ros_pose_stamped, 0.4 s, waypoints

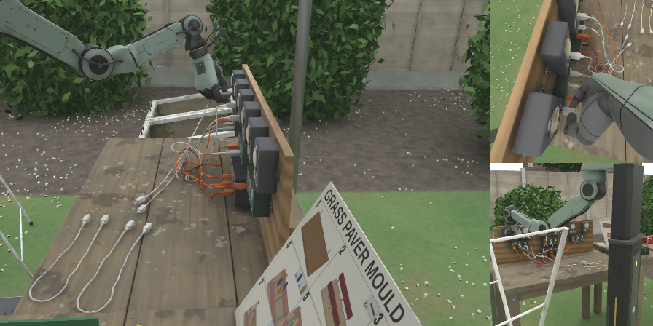R 840 -103 217, 69 8 -72, -55 -60 -58, 1, tips 20 41 129, 24 69 133, 8 54 76, -14 52 67. Base. Camera -85 -1376 613, 58 72 -38, 79 -62 3
pose: {position: {x: 0.8396, y: -0.1033, z: 0.2167}, orientation: {x: -0.838, y: 0.400, z: -0.315, w: 0.196}}
gripper: {position: 0.0012}
thumb: {thumb_x: 0.0203, thumb_y: 0.0410, thumb_z: 0.1290}
index: {index_x: 0.0245, index_y: 0.0689, index_z: 0.1326}
middle: {middle_x: 0.0078, middle_y: 0.0537, middle_z: 0.0756}
ring: {ring_x: -0.0135, ring_y: 0.0524, ring_z: 0.0669}
base: {forward: 0.0000, left: 0.0000, turn_left: 0.000}

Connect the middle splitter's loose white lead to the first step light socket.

pose: {position: {x: 0.8455, y: -0.1054, z: 0.2187}, orientation: {x: -0.838, y: 0.407, z: -0.305, w: 0.198}}
gripper: {position: 0.0000}
thumb: {thumb_x: 0.0258, thumb_y: 0.0679, thumb_z: 0.1130}
index: {index_x: 0.0302, index_y: 0.0419, index_z: 0.1126}
middle: {middle_x: 0.0078, middle_y: 0.0547, middle_z: 0.0748}
ring: {ring_x: -0.0135, ring_y: 0.0526, ring_z: 0.0668}
base: {forward: 0.0003, left: 0.0000, turn_left: 0.000}
